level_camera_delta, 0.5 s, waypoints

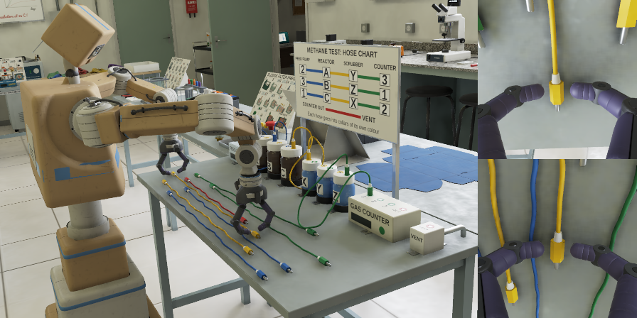R 0 620 1373, 0 100 0, 90 0 44, 26, tips 0 -22 130, 0 21 130. L -304 622 1988, 0 100 0, -90 0 -44, 26, tips 0 22 130, 0 -21 131. Base. Camera 629, -2 28 96, 100 7 0

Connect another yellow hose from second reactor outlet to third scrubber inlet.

R500506501500500500499i500500500 L499506500500500500501t500500500i500500500
